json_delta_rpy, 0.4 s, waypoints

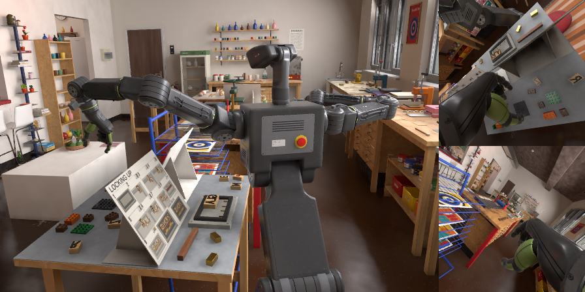R 472 -228 320, 50 7 -86, 86 5 51, 37, tips 15 11 124, 15 82 126, 6 44 74, -10 40 66, -22 40 59. L 94 684 325, 21 34 -91, 8 93 37, 42, tips 15 -7 125, 15 -86 126, 6 -43 74, -10 -40 66, -21 -39 59. Base. Camera -1212 437 657, 95 -16 -26, -17 -99 -2

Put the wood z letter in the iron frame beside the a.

{"right": {"position": {"x": 0.3, "y": -0.4, "z": -1.0}, "rotation": {"roll": 0.0, "pitch": 0.1, "yaw": 0.0}, "thumb": {"thumb_x": 0.0, "thumb_y": 0.5, "thumb_z": 0.0}, "index": {"index_x": 0.4, "index_y": 0.7, "index_z": 0.0}, "middle": {"middle_x": 0.0, "middle_y": 0.0, "middle_z": 0.1}, "ring": {"ring_x": -0.1, "ring_y": 0.0, "ring_z": 0.1}, "little": {"little_x": 0.7, "little_y": 0.1, "little_z": -0.5}}, "left": {"position": {"x": -15.7, "y": -14.7, "z": -155.2}, "rotation": {"roll": -17.3, "pitch": 1.8, "yaw": 0.3}, "thumb": {"thumb_x": 0.1, "thumb_y": 0.3, "thumb_z": 0.0}, "index": {"index_x": 0.0, "index_y": -0.2, "index_z": 0.0}, "middle": {"middle_x": -0.8, "middle_y": 0.0, "middle_z": -0.4}, "ring": {"ring_x": 0.0, "ring_y": -0.1, "ring_z": -0.4}, "little": {"little_x": 0.2, "little_y": 0.0, "little_z": -0.2}}}
